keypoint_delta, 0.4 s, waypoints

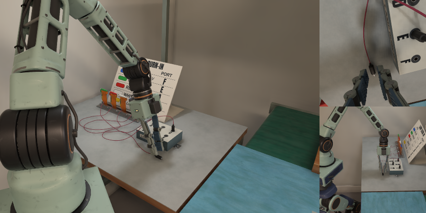R 0 513 750, 25 95 -20, 60 0 80, 22. Camera 554, 1 43 90, 100 -2 0

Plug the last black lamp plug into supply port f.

R500515499499501500499501501
